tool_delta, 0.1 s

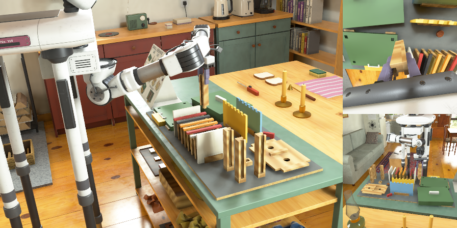R 109 570 1710, 0 100 1, 59 1 -81, 30. Base. Camera 807, -3 39 92, 100 7 0

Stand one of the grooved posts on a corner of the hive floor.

R509468531500501528490 B500500500
